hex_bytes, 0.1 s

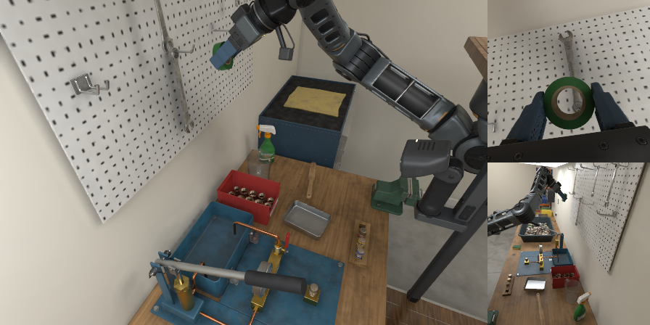R -50 198 649, -67 68 29, -40 0 -92, 61. Camera 917, -1 62 78, 100 2 0

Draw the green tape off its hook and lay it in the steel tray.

91678D8437F7874802759
